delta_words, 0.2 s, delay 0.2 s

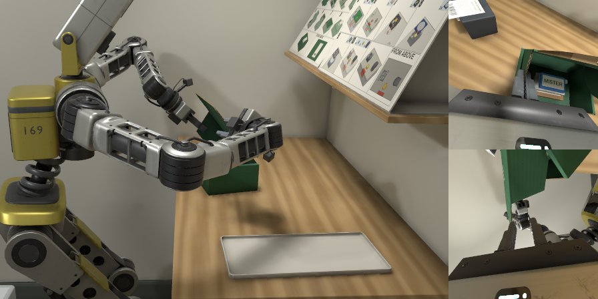R 15 361 1287, -50 16 85, -49 76 -43, 30. L -57 434 1536, 71 67 24, 34 -1 -94, 2. Base. Camera 1356, 1 31 95, 100 -3 0

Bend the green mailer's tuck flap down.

R right 3 up 14 away 7 tipaway 12 cw 2 tipleft 19 open 4 L down 1 tipaway 0 close 1 B500500500
